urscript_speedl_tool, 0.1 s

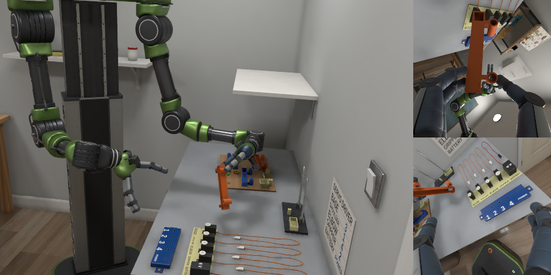R -147 569 1091, 71 70 -4, -43 38 -82, 126, tips 0 -88 138, 12 87 139, -12 87 139. L 94 559 1251, -68 42 -60, 30 -59 -75, 47, tips 0 32 145, 12 -32 147, -12 -32 146. Base. Camera 1556, 2 33 94, 100 -5 0

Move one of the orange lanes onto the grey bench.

speedl(in_tool([0.019, -0.212, 0.089, 0.49, 0.20, 0.51]), a=5) # right
rq_move(0) # right
set_thumb([0.000, 0.000, 0.000]) # right
set_index([0.000, 0.000, 0.000]) # right
set_middle([0.000, 0.000, 0.000]) # right
speedl(in_tool([-0.109, -0.060, 0.086, -0.63, -0.77, -0.86]), a=5) # left
rq_move(191) # left
set_thumb([0.000, 0.000, 0.000]) # left
set_index([0.000, 0.000, 0.000]) # left
set_middle([0.000, 0.000, 0.000]) # left
set_base([0.000, 0.000, 0.00])
